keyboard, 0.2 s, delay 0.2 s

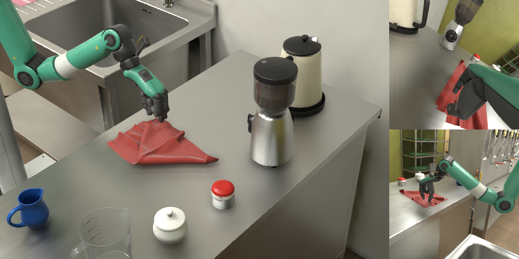R -164 1079 1475, 0 100 0, 67 0 -74, 18, tips 22 31 153, 23 85 155, 9 54 92. Camera 2027, -2 61 79, 100 4 0

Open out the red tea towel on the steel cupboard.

> w1 e8 z3
